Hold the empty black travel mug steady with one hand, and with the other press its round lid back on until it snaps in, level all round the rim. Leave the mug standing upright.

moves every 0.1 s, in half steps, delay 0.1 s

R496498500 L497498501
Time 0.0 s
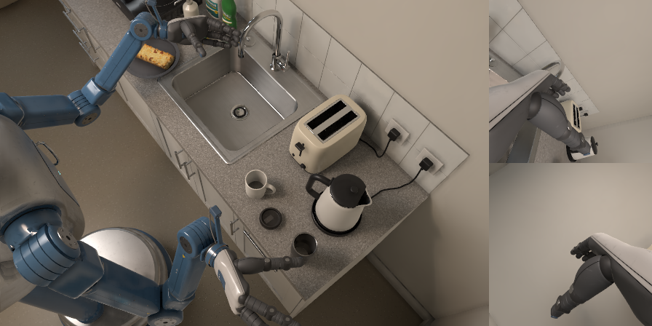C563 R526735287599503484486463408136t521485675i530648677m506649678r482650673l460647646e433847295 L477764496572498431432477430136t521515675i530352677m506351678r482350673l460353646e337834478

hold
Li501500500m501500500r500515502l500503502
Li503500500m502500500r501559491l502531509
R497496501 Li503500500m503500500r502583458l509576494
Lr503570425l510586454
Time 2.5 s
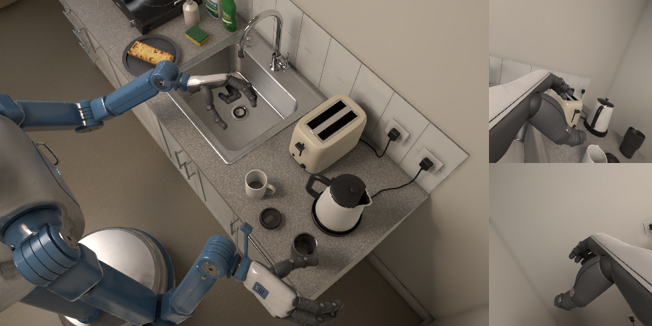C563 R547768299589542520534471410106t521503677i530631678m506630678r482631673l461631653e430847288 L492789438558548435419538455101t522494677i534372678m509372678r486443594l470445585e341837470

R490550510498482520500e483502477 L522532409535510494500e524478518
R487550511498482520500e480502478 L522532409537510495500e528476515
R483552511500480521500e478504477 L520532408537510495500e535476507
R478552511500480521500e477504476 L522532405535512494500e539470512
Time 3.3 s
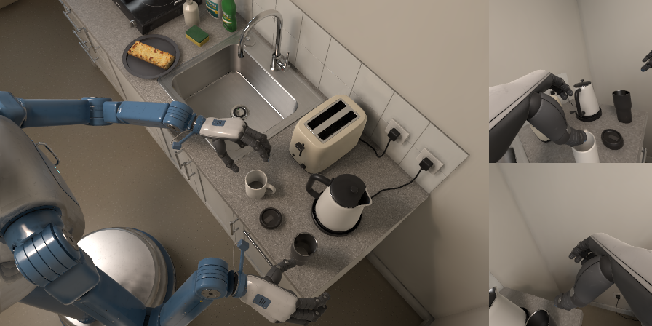C563 R539793305564564543565486425106t521503677i530630678m506630678r482631673l461631653e418850277 L503806399555574461419558497101t522495677i533372678m509372678r486443594l470445585e358829470

R459548509499480518500e469502477 L523536408536512497500
R458550511501480519500e466502479 L523538408535512498500
R462554516503480515500e457508491 L528542419533510506500
R472560523507482508500e446516503 L531550430530508516500
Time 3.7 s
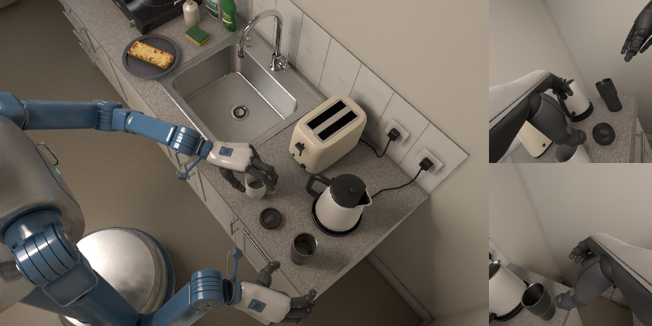C563 R531802307551570551575494434106t521503677i530630678m506630678r482631673l461631653e412850273 L508813383553581474420558516101t522495677i533372678m509372678r486443594l470445585e366826465

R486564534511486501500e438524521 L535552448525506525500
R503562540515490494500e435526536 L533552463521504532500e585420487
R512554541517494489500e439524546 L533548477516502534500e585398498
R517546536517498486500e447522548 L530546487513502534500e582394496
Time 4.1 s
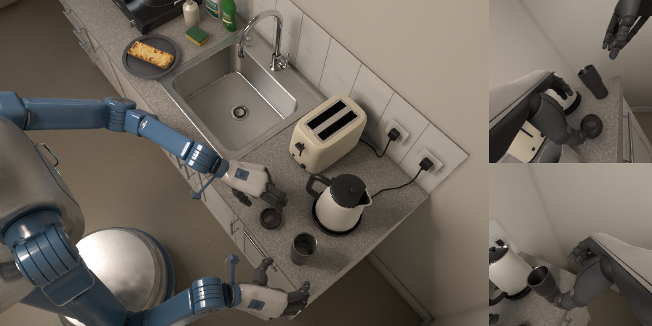C563 R530817315546564562581498441106t521503677i530630678m506630678r482631673l461631653e397856279 L515827373534594489411535529101t522495677i533372678m509372678r486443594l470445585e386809459

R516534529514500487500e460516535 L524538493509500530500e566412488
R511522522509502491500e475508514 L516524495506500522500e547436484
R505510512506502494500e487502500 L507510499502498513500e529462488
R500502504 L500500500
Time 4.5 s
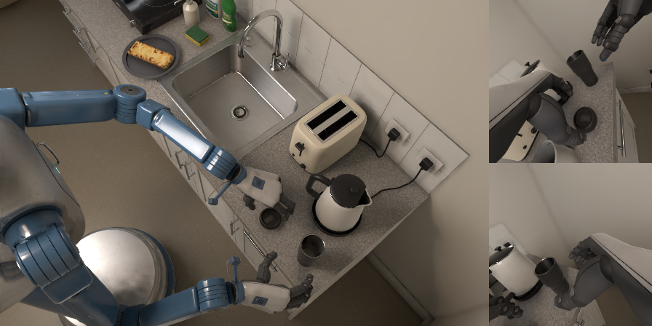C563 R533822320550556566581497441106t521503677i530630678m506630678r482631673l461631653e390857282 L519834372517598495407518531101t522495677i533372678m509372678r486443594l470445585e396796457

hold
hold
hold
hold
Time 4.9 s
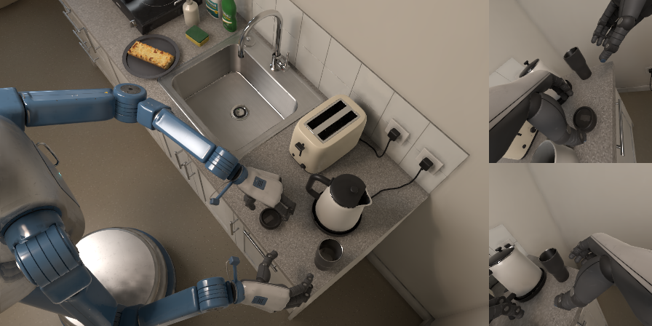C563 R533822320550556566581497441106t521503677i530630678m506630678r482631673l461631653e389858282 L518834372517598494406518531101t522495677i533372678m509372678r486443594l470445585e396795458

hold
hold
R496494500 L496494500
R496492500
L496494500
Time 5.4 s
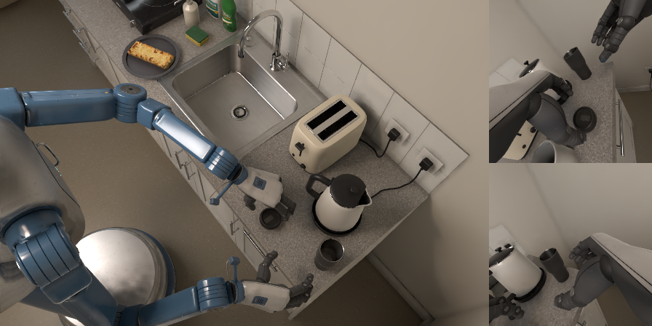C563 R533822320550556566581497441106t521503677i530630678m506630678r482631673l461631653e390858282 L518834372517598494406518530101t522495677i533372678m509372678r486443594l470445585e396795458

hold
hold
hold
R516506500503500499500 L498506499502500505500e511484492
R537516499504500497500 L501514498504500509500e522468489
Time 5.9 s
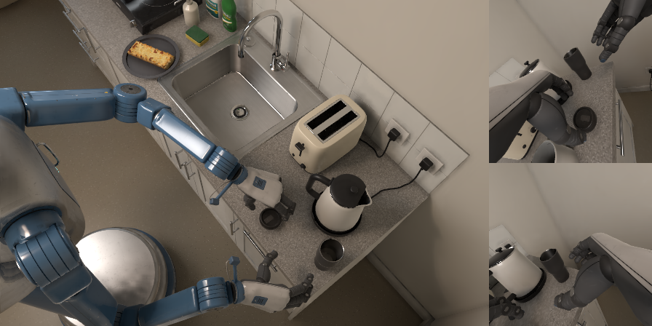C563 R533822320550556566581497441106t521503677i530630678m506630678r482631673l461631653e390857282 L518834372517598494406518530101t522495677i533372678m509372678r486443594l470445585e396795458

R567530498505500496500 L509530496506500515500e531456480
R585540498506500494500 L510544494506502519500e536452472
R593542509506500494500 L510550494505500516500e532454470
R585536523505502496500 L506546497505500512500e525460475
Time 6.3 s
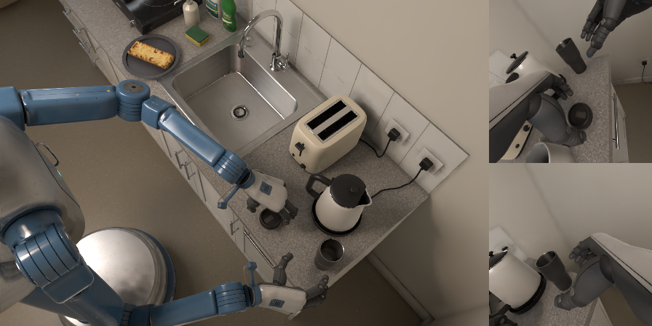C563 R548829320551552569581497442106t521503677i530630678m506630678r482631673l461631653e396857283 L520842371505600498405505532101t522495677i533372678m509372678r486443594l470445585e401788455

R569524544 L502538501503500506500e519470481
R554514556 L499528502501500503500e514486483
R540508556 L499512502e508498486
R528504545 L496502500500500500500
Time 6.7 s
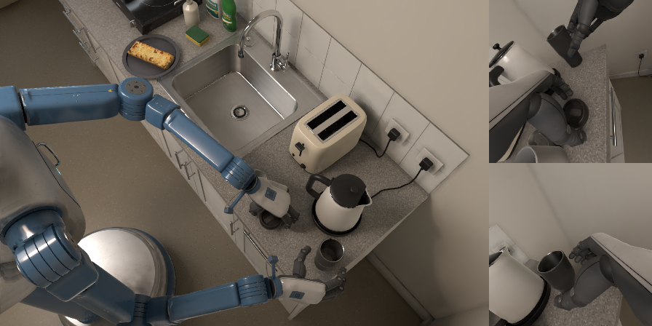C563 R563834329552550569581497442106t521503677i530630678m506630678r482631673l461631653e407856290 L521850371500600500405500532101t522495677i533372678m509372678r486443594l470445585e405781452

R514502524501502498500 L496498500
hold
R497498501
hold
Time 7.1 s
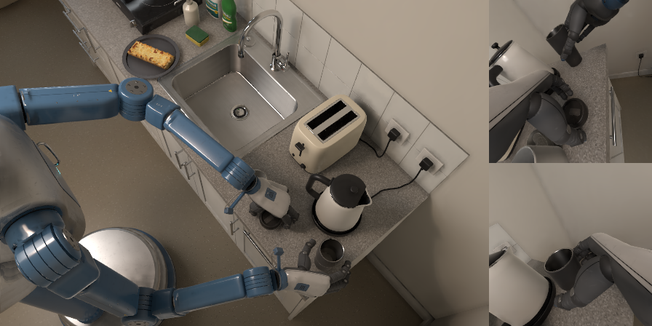C563 R566835333553550569581497441106t521503677i530630678m506630678r482631673l461631653e410856296 L521850371500600500405500532101t522495677i533372678m509372678r486443594l470445585e405781451

hold
hold
hold
R497500501m500498500r500498500l500498501 L497498501t500499500i500502500m500502500
R495502502t500503500i500496500m500495500r500495500l500495502 L497500501t500496500i500505500m500505500
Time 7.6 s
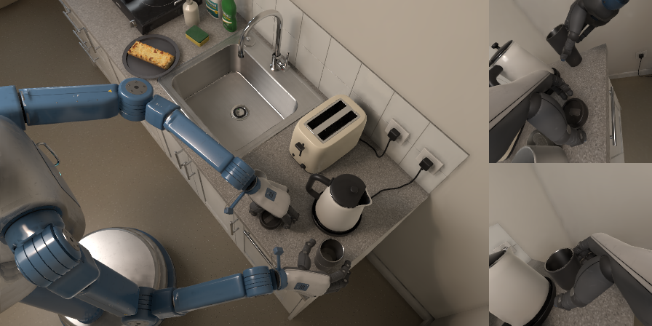C563 R566835334553550569581497441106t521503677i530630678m506630678r482631673l461631654e410856296 L521850371500600500405500532101t522494677i533372678m509372678r486443594l470445585e405781451

R495502502t500507500i500492500m500492500r500492500l500492501 Lt500492500i500509500m500508500
Rt500510500i500490500m500490500r500490500l500490501 Lt500490500i500510500m500510500
Rt500510500i500490500m500489500r500489500l499490500 Lt499489500i500511500m500511500
Rt500509500i500490500m500489500r500489500l499490500 Lt499490500i500511500m500511500
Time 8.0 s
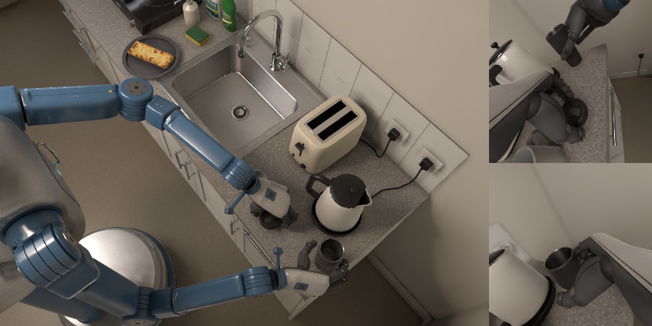C563 R566836334553550569581497441085t521512677i530620678m506619678r482619673l461618655e409857296 L521851371500600500405500532079t522484677i533384678m509384678r486443594l470445585e405781451

Rt500509500i500489500m500489500r500489500l500490500 Lt500490500i500505500m500505500
Rt500509500i500489500m500489500r500489500l500496500 Lt501495500i500502500m500502500r500500499l500500499
Rt500509500i500501500m500501500r500495500l500496500 Lt502480498i499507499m500508498r500500496l500499497
R497496501t501511499i500495499m500499499r500498500l500499500 L497494501t503467494i499515498m500515496l501499496
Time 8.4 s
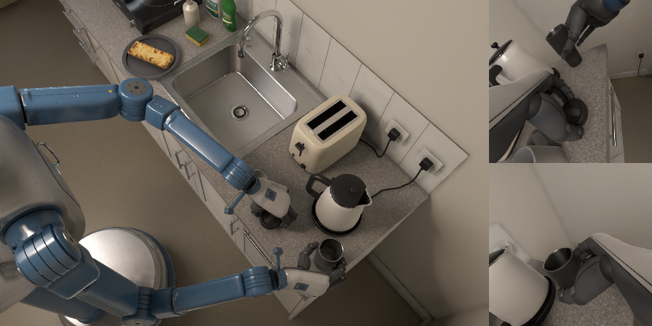C563 R566836334553550569581497441070t521518677i530610679m506609678r482607673l461610655e409857296 L521851371500600500405500532076t521483677i534387678m509386678r486443593l470445584e405781451

Rt501525496i500488498m500495498 L496476503t502464493i498517497m500517495r500500496l501499496
R496494503t502533493i499479496m500488497 L496452503t502462492i498521497m500520495r500500496l501499496
R484488509i499480497r500499500 L494420503r500500496
R468482521t503535492i499476496m500485497r500494499l500498500e491500491 L492398502r500499496l501499497e512446511
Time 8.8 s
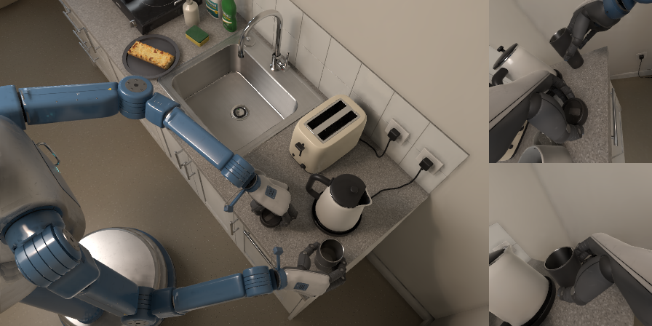C563 R566836334553550569581497441068t521522677i530612678m505611678r482607673l461609655e409857296 L521845371500600500405500531073t522481677i534387678m509387678r486443588l470443579e405780452

R450484539l500497500e478504481 L491382504r500499496l500499497e517412516
R436488547l500497500e468504476 L491376504e516406513
R428494557e464504469 L493376505r499499496l500499497e513400509
R428494557e468500462 L495382502499500502500e512402502
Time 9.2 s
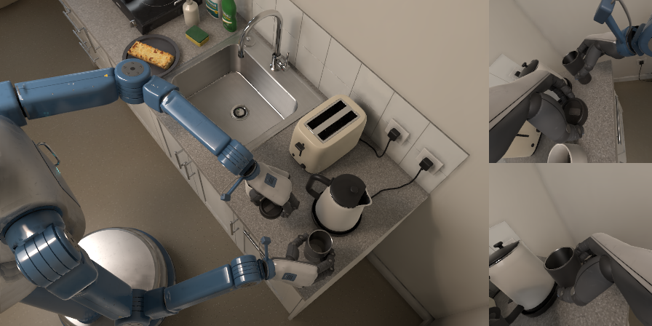C563 R556834342553550569580497440067t522521676i529611678m505609678r482604672l461606655e404858294 L520822372501600500405501532073t522481677i534388678m509387678r486442583l470442575e407765457

R428498557e468500471 L507396490r499499497l500499497e517420482
R428498557e470500475 L517420477
R427498559e472500480 L522468471r500498499
R428498557e478498477 L520508476
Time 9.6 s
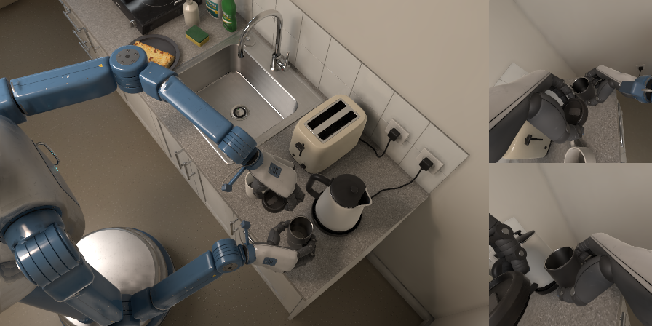C563 R541834353554550568580496440067t522521676i529611678m505609678r482604672l461606655e395858289 L522804370500600500405500532073t522481677i534388678m509387678r486441580l469441572e410748456

R430498558e478498481 L511518488
R433498557t501536492r500496499e486496476 L502508496
R443504547e487496482 L496508503
R458510532e494496478 L495516502
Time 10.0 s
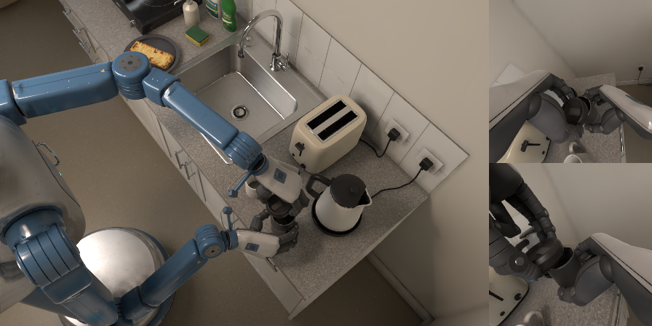C563 R528834365553550568580496440067t522521676i529610678m505609678r482604672l461606655e389858286 L525806367500600500405500532073t522481677i534388678m509387678r486440580l469441572e411749450

R478510515e503496481 L496514500
Re510496485
hold
hold
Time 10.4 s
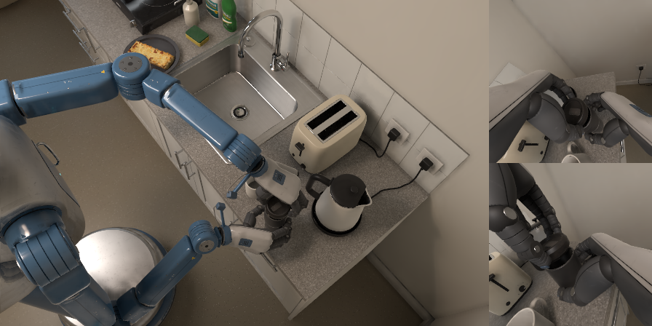C563 R524836367553550569580496441067t522521676i529610678m505609678r482603672l461606655e387858283 L525809367500600500405500532073t522481677i534388678m509387678r486440580l469441572e411751451

hold
hold
hold
hold
Rt500537492m501487497r501497500 L493506501497500489500
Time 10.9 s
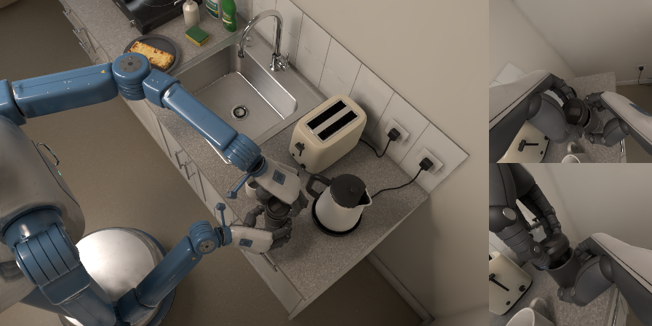C563 R524836367553550569581497441067t522521676i530610678m505609678r482603672l461606655e387858283 L524809367500600500405500532073t522481677i534388678m509387678r486440580l469441572e411751451

L490516501493500480500
L488520505493500483500
L492512502
L491504500
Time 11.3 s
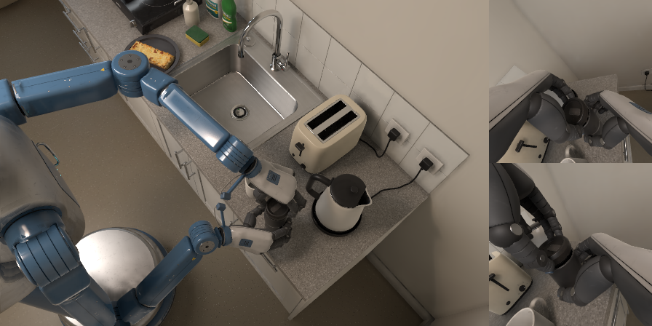C563 R524836367553550569581497441067t522521676i530610678m505609678r482604672l461606655e387858283 L524812367510599497406510531073t522481677i534388678m509387678r486440580l469441572e409755457

L489500499501500503500
L495500502503500506500
L502500501505500512500
L503500499506500515500
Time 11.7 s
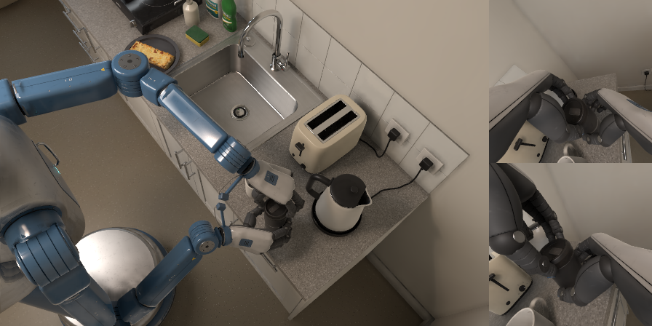C563 R524836367553550569581497441067t521521676i530610678m505609678r482604672l461606655e387858283 L523813367508600497405509531073t522481677i534388678m509387678r486440580l469441572e409755457

L504500497504500514500
L501500498
hold
L497496501
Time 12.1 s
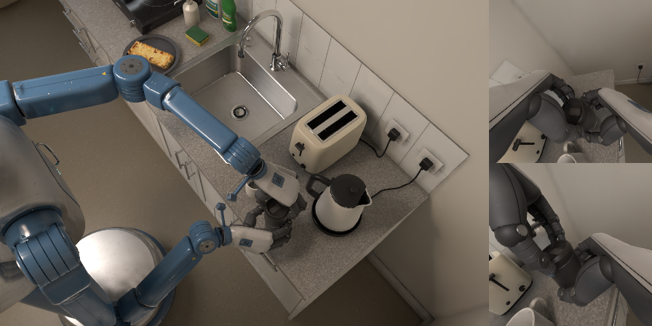C563 R524836367553550569581497441067t521521676i530610678m506609678r483604672l461606655e387858283 L524814367499600500405499532073t522481677i534388678m509387678r486440580l469441572e411754451

Lt503462493r499499499
hold
hold
L497504501
L497510501
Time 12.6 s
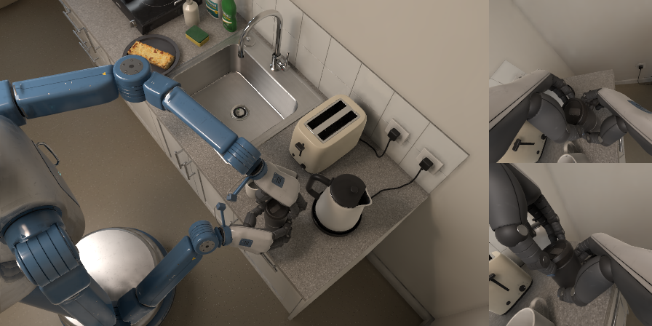C563 R524836368553550569581497441067t521521676i530610678m506609678r483604672l461606655e387858283 L524814367500600500405500531073t522481677i534388678m509387678r485439579l469441572e411754451

L497512501
L497518501
L497522501
L497528501e501512494
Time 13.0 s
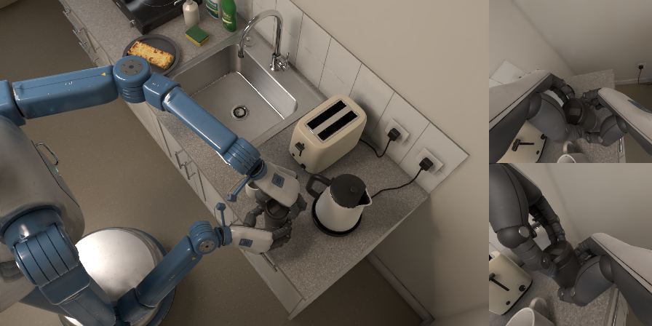C563 R524836367553550569581496441067t521521676i530610678m506609678r483604672l461606655e387858283 L524814367500600500405500531073t522482677i534388678m509387677r485439579l469441572e411754451

L497530501
L497532501
L497534501
L497536501
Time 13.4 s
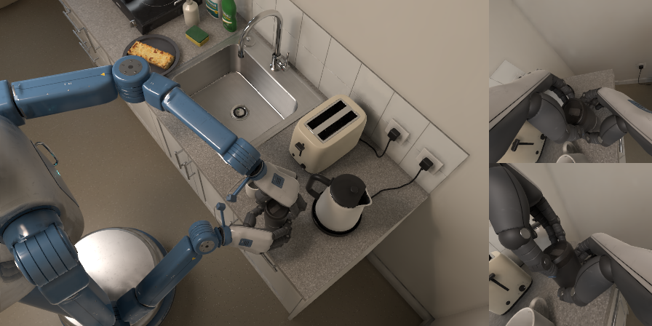C563 R524836367553550569581496441067t521521676i530610678m506609678r483604672l461606655e387858283 L524815367500600500405500531073t522482676i534389678m509388677r485439579l469441572e411754450

hold
hold
hold
L496522500
L495512502
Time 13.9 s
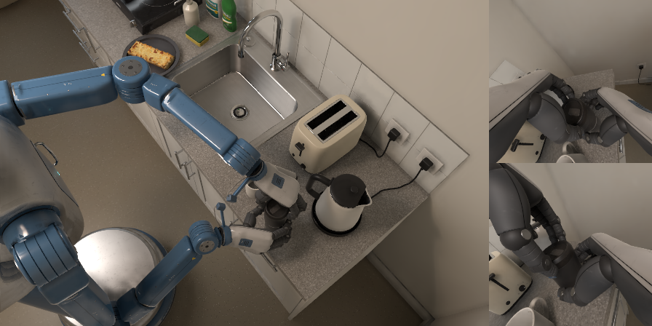C563 R524836367553550569581496441067t521521676i530610678m506609678r483604672l461606655e388858283 L524815367500600500405500531073t521483676i534389678m509389676r485439579l469441572e411754450

L496502500
L496494500
L496490500
L495486502
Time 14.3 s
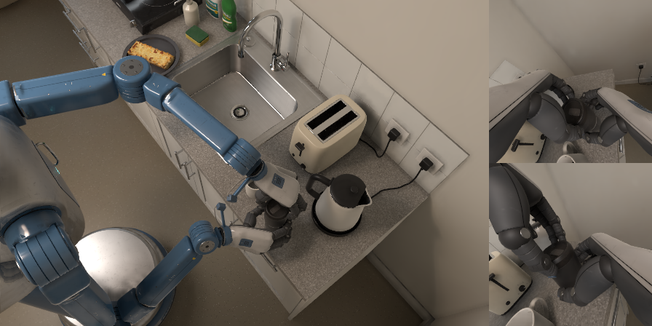C563 R524836367553550569581497441067t521521676i530610678m506609678r483604672l461606655e387858283 L524815367500600500405500531073t522482677i534389678m509388677r485439579l469441572e411754450

hold
R496498500
hold
hold
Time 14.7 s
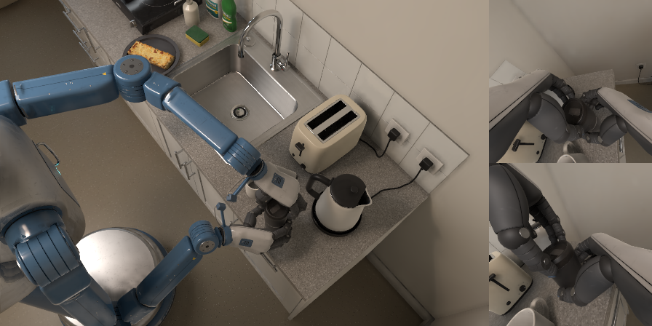C563 R524835367552550569581497441067t521521676i530610678m506609678r483604672l461606655e387858283 L524814367500600500405500531073t522482677i534388678m509388677r485439579l469441572e411754451

Rt500528496i499484498m501490498r500497500 L497496501t501471496i498515498m500515497
Rt500510499i500495499m500497499r500499500 L497500501t500490499i499505499m500505499
R497502501t500499500i500501500m500501500r500501500 L497500501t500501500i500499500m500499500
Rl500501500
